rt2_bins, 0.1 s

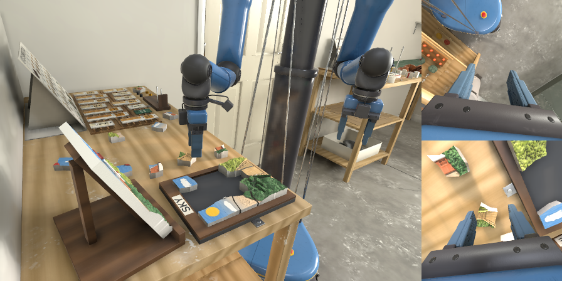R 458 -180 59, 0 0 -100, 82 57 0, 59. L 219 235 91, 0 0 -100, 0 100 0, 60. Base. Camera 1062 122 416, -83 -35 -44, -41 91 5

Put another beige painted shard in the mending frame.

0 128 122 128 129 128 113 95 128 128 128 128 128 128 93 128 128 128
